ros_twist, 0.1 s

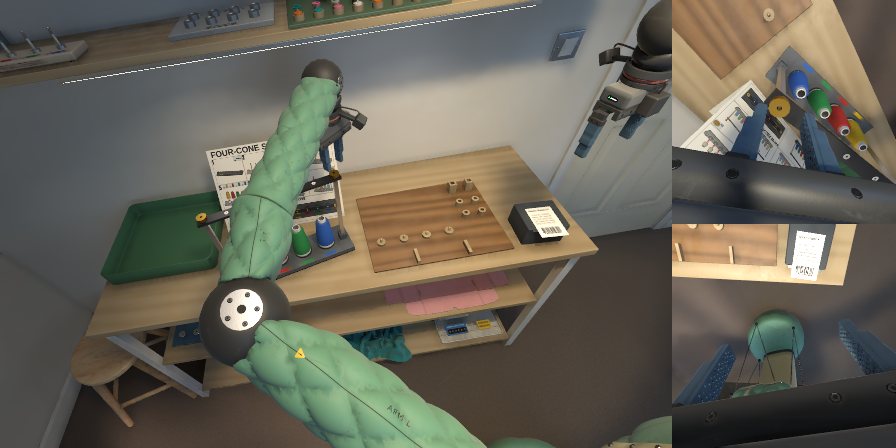R 580 -213 424, 0 0 -100, 0 -100 0, 110. L 911 255 340, 0 0 -100, -43 90 0, 36. Base. Camera 271 464 855, 64 -19 -75, -39 -91 -11

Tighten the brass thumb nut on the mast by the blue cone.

right_twist: {linear: {x: 0.000, y: 0.000, z: 0.000}, angular: {x: 0.00, y: 0.00, z: 0.00}}
right_gripper: {position: 0.110}
left_twist: {linear: {x: -0.097, y: 0.030, z: 0.177}, angular: {x: 0.00, y: 0.00, z: 0.00}}
left_gripper: {position: 0.036}
cmd_vel: {linear: {x: 0.000, y: 0.000}, angular: {z: 0.00}}
